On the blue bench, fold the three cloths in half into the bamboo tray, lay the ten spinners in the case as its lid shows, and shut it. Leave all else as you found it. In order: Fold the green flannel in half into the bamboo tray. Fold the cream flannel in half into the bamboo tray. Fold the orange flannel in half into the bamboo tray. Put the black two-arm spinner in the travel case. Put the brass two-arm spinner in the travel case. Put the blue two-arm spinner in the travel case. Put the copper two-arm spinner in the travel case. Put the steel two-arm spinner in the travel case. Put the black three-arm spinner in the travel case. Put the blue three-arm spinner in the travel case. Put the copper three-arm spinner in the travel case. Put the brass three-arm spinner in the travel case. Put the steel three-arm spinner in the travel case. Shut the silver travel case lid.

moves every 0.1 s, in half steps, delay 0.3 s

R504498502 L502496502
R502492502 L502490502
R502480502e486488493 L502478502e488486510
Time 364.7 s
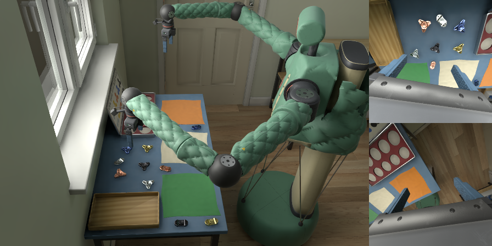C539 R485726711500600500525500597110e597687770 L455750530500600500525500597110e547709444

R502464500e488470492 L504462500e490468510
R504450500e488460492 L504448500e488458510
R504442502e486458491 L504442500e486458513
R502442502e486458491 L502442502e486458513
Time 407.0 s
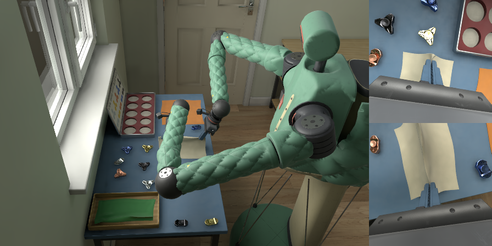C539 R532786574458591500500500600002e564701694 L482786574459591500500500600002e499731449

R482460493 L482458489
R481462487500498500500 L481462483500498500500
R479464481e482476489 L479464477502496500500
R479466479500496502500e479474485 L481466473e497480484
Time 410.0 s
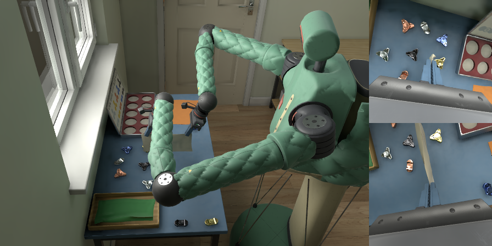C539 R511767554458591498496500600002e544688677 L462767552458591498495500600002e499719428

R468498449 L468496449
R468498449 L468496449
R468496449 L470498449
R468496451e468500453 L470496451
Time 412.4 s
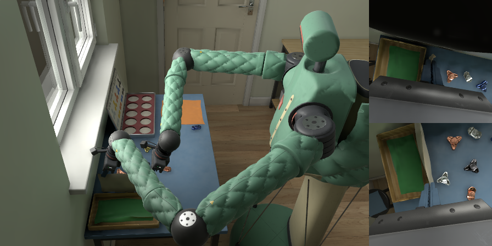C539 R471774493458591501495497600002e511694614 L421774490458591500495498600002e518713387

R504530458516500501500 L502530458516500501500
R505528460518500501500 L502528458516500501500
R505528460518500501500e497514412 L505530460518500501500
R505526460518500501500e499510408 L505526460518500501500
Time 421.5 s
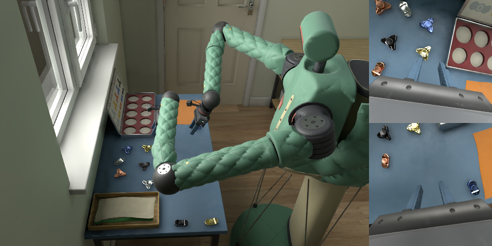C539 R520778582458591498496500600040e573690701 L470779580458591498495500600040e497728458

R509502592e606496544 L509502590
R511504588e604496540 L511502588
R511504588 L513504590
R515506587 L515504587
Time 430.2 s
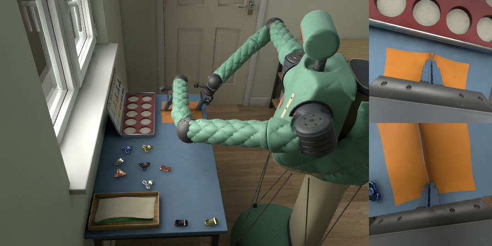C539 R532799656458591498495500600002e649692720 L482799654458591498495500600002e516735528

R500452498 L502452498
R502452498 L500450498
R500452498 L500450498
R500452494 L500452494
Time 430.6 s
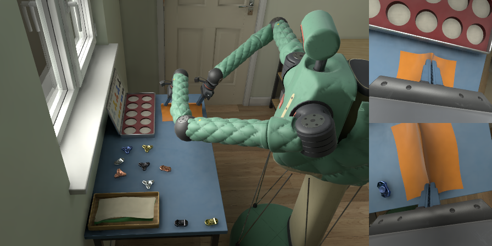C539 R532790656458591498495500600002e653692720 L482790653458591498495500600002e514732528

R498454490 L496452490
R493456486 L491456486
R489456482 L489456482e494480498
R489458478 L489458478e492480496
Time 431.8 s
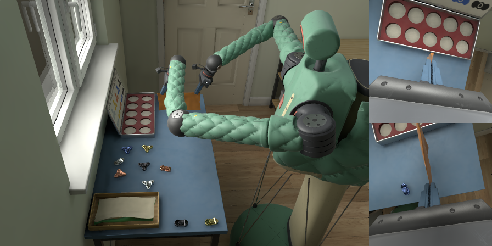C539 R527767650458591498495500600002e652690720 L477767647458591498495500600002e507721522

hold
hold
hold
hold
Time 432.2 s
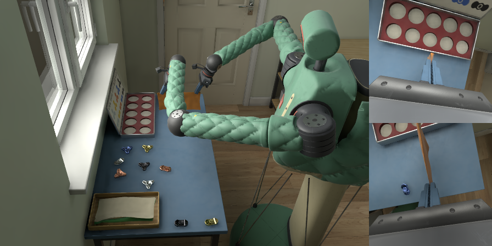C539 R527766650458591498495500600002e652690720 L478766647458591498495500600002e507721522

hold
hold
hold
hold
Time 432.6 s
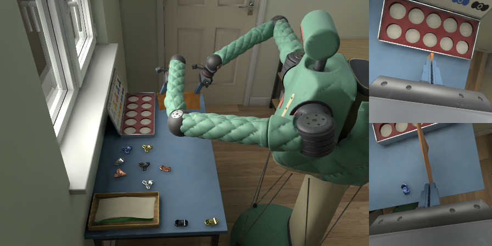C539 R527766650458591498495500600002e652690720 L477767647458591498495500600002e507721522

hold
hold
hold
hold
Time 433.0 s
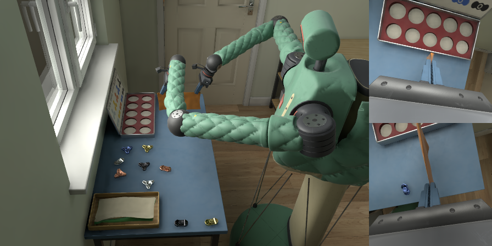C539 R527766650458591498495500600002e652690720 L477767647458591498495500600002e507721522

hold
hold
hold
hold
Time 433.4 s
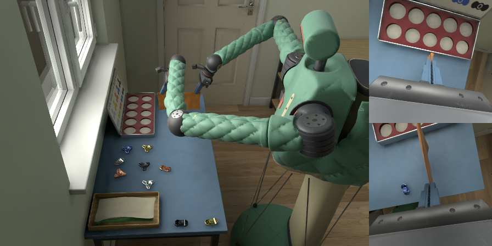C539 R527766650458591498495500600002e652690720 L477767647458591498495500600002e507721522

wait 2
R500496488 L500496488
R495496476 L497496478
R491496460 L491496460
R486496444 L486496444
R483496431e418490499 L483496431502498500500e480506447
R483496423e406486496 L483496425e480504441
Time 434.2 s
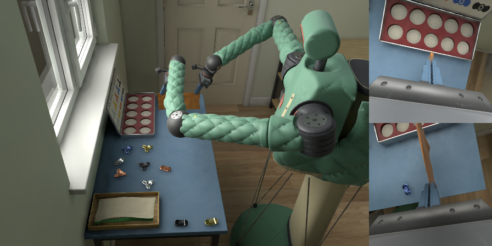C539 R527766648458591498495500600002e650689720 L477766645458591498495500600002e507721519

R481494419 L483494419e480504435
R483498419 L483496419
R481498419500500500500 L481496419
R481496421 L481496421
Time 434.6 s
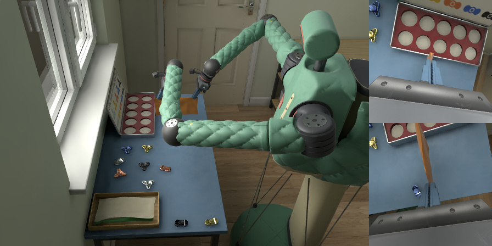C539 R522766632458591498495500600002e629687720 L473766630458591499495499600002e500722502

R481494419e393492474 L481496421e490504434
R479496417e391490468 L481496419e489498432
R477496421e397498462 L481494421
R477496421e400500460 L479496419
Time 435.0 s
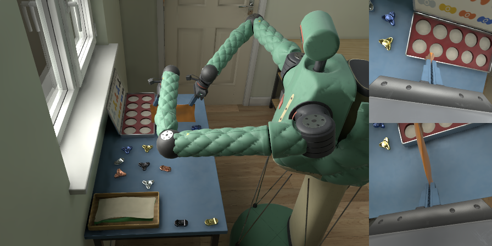C539 R518766615458591498496500600002e607685715 L468766613458591498495499600002e497724485

R477498423e404500458 L477498423
R475498423e404500452 L473498423
R473498423 L473498423
R473496423 L473498423
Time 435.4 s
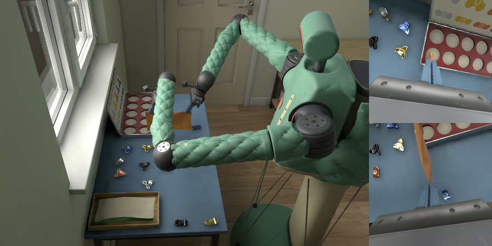C539 R512766598458591498495500600002e585684707 L463766596458591498495499600002e495723469

R473498421e412504439 L473498421
R471498421 L473496419
R471498421 L473496421
R473498423e426506435 L473496423
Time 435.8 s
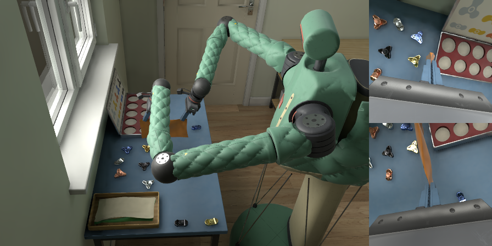C539 R507766584458591498495500600002e571685699 L458766581458591498495499600002e496723457

R473498423 L473496423e508494440
R473496423 L473498423
R471496421 L471496421
R471498421 L475500421
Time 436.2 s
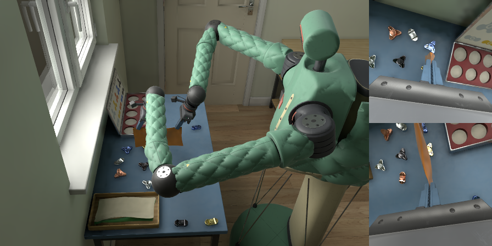C539 R500766567458591498495500600002e553685686 L451766564458591498495499600002e497723441

R473498421e441510426 L473498421e516494443
R473498421e443508424 L473496421
R473498421e447510424 L473496421
R473498423e451512424 L473498421
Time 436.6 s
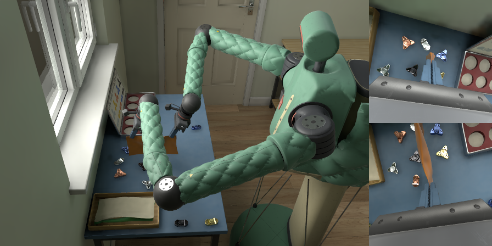C539 R493766549458591498496500600002e536686667 L444766546458591498495499600002e501721424

R473498425e455510426 L473498425
R473498425 L473496425
R473498427 L473498427
R473498427 L473498425
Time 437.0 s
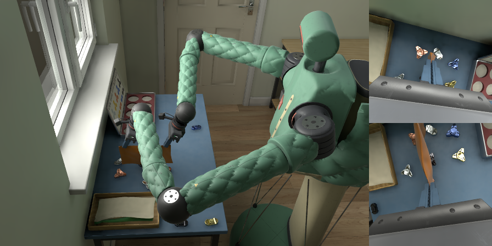C539 R487767534458591499496500600002e528687655 L439767531458591498495499600002e505719413

R471496425e467510423 L475498425e522494457
R473498425e469508421 L473498425e522494459
R475500431e475514427 L475500431e519500469
R478506439e480520435 L478504439e517502473
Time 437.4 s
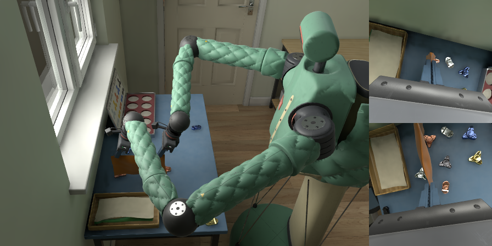C539 R480767515458591498495500600002e518688635 L431767512458591498495499600002e512717399

R478512449 L478510449e513504481
R480518459 L480518457e512510488
R485522467502500502500 L487524466502500502500e512514490
R489526468504500502500 L489526468504500502500
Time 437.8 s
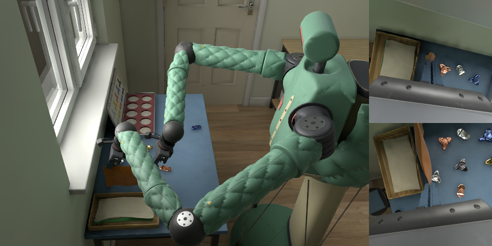C539 R474768502458591499496499600002e514689625 L426768499458591498495499600002e515716392

R495526466508500502500 L495526466506500502500
R499528464510500502500 L499526464510500502500
R501528460514500501500 L501528462514500501500
R503528462514500501500 L503526462516500501500
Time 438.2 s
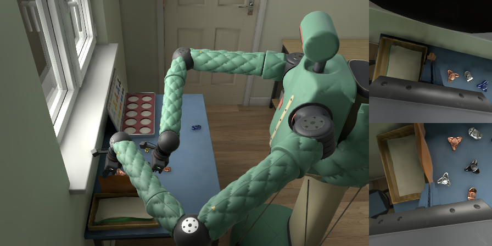C539 R470774493458591501496497600002e511693612 L422774490457591500495497600002e520718386

R505528460516500501500e493516420 L505528460516500501500
R503526462516500501500e495514418 L503526462516500501500
R503524460516500501500e497512412 L503526460518500501500
R505524462518502501500 L505526460518500501500
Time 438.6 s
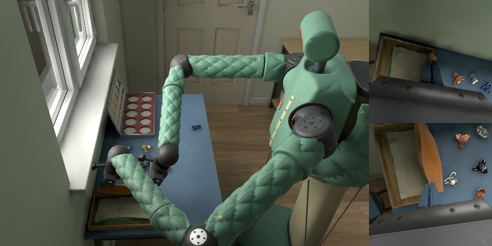C539 R470781484457590510496487599002e509696597 L422781481457590509495487599002e528721378

R505522460518500501500 L504524458518500501500
R505524460518500501500 L505522460518500501500
R505522460518500501500 L505522460518500501500e527506477
R505522460516500501500 L505522460518502501500
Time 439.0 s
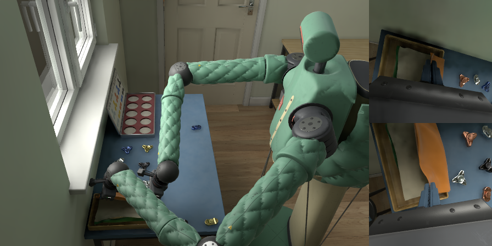C539 R470787475457588522496474597002e509697580 L422787472456588521495474596002e536724370

R505522462516500501500 L505520460518500501500
R505520462518500501500e519520409 L505520462518500501500
R505518466516500501500 L505520468516500501500
R503514472514500501500 L503514472514500501500
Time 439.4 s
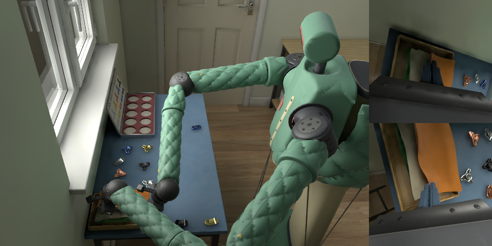C539 R470793466457584533496462592002e511701563 L423793463456584533495461592002e543724364

R503510482510500502500 L503508482510500502500
R504504490506500500500 L504504492
L504502498502500500500
R502496500
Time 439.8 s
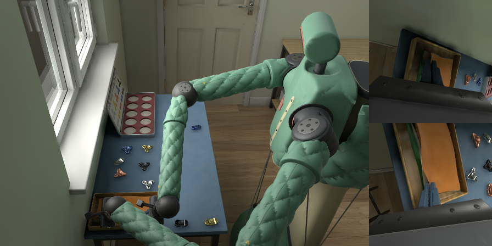C539 R471797459456579542497451587002e514703550 L423797456455579542495451587002e548725360

hold
hold
hold
hold
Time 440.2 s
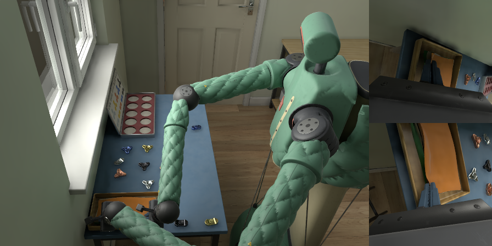C539 R471798458456579544497450586002e514704549 L423798455455578543495449586002e549726360

R502498504
R504498506 L504494506
hold
hold
hold
